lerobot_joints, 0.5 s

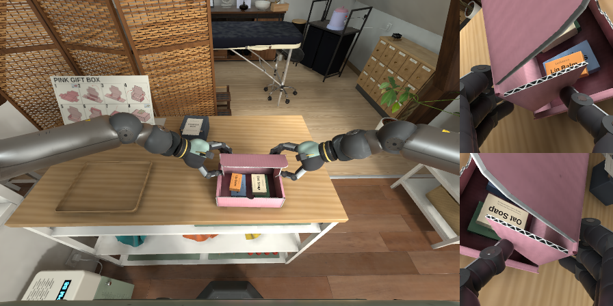R joints 88 71 -102 117 -34 13 108, 517 -169 998, 25 70 -67, 78 26 57, 47, tips 0 -34 145, 23 33 147, 0 31 147, -23 31 146. L joints 78 51 -88 115 -40 1 115, 521 26 998, 20 -71 -68, -76 33 -56, 48, tips 0 34 145, 23 -34 147, 0 -32 146, -23 -32 146. Torso joints 768. Base. Head 0 49. Camera 133 -1 1492, 66 0 -75, 0 -100 0
{"right_j1.pos": 88.3, "right_j2.pos": 70.9, "right_j3.pos": -102.0, "right_j4.pos": 117.3, "right_j5.pos": -34.2, "right_j6.pos": 12.8, "right_j7.pos": 108.3, "right_grip.pos": 38, "right_thumb_x.pos": 0.0, "right_thumb_y.pos": -33.7, "right_thumb_z.pos": 145.0, "right_index_x.pos": 23.0, "right_index_y.pos": 33.0, "right_index_z.pos": 146.7, "right_middle_x.pos": 0.0, "right_middle_y.pos": 31.4, "right_middle_z.pos": 146.5, "right_ring_x.pos": -23.0, "right_ring_y.pos": 31.4, "right_ring_z.pos": 146.4, "left_j1.pos": 78.0, "left_j2.pos": 51.1, "left_j3.pos": -88.5, "left_j4.pos": 115.3, "left_j5.pos": -39.6, "left_j6.pos": 0.9, "left_j7.pos": 115.4, "left_grip.pos": 38, "left_thumb_x.pos": 0.0, "left_thumb_y.pos": 34.2, "left_thumb_z.pos": 145.3, "left_index_x.pos": 23.0, "left_index_y.pos": -33.8, "left_index_z.pos": 146.6, "left_middle_x.pos": 0.0, "left_middle_y.pos": -31.7, "left_middle_z.pos": 146.4, "left_ring_x.pos": -23.0, "left_ring_y.pos": -31.6, "left_ring_z.pos": 146.5, "t1.pos": 768.1, "forward.pos": 0.0, "left.pos": 0.0, "turn_left.pos": 0.0, "pan.pos": 0.0, "tilt.pos": 48.6}

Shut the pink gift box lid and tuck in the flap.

{"right_j1.pos": 81.6, "right_j2.pos": 75.9, "right_j3.pos": -105.1, "right_j4.pos": 121.7, "right_j5.pos": -21.9, "right_j6.pos": 4.6, "right_j7.pos": 94.4, "right_grip.pos": 38, "right_thumb_x.pos": 0.0, "right_thumb_y.pos": -33.3, "right_thumb_z.pos": 145.1, "right_index_x.pos": 23.0, "right_index_y.pos": 31.6, "right_index_z.pos": 147.1, "right_middle_x.pos": 0.0, "right_middle_y.pos": 31.7, "right_middle_z.pos": 146.6, "right_ring_x.pos": -23.0, "right_ring_y.pos": 32.3, "right_ring_z.pos": 146.7, "left_j1.pos": 72.6, "left_j2.pos": 56.4, "left_j3.pos": -92.7, "left_j4.pos": 122.5, "left_j5.pos": -27.7, "left_j6.pos": -10.2, "left_j7.pos": 102.2, "left_grip.pos": 38, "left_thumb_x.pos": 0.0, "left_thumb_y.pos": 33.2, "left_thumb_z.pos": 145.4, "left_index_x.pos": 23.0, "left_index_y.pos": -30.3, "left_index_z.pos": 146.6, "left_middle_x.pos": 0.0, "left_middle_y.pos": -31.4, "left_middle_z.pos": 146.3, "left_ring_x.pos": -23.0, "left_ring_y.pos": -31.9, "left_ring_z.pos": 145.9, "t1.pos": 766.5, "forward.pos": 0.0, "left.pos": -0.1, "turn_left.pos": 0.0, "pan.pos": 0.1, "tilt.pos": 48.6}
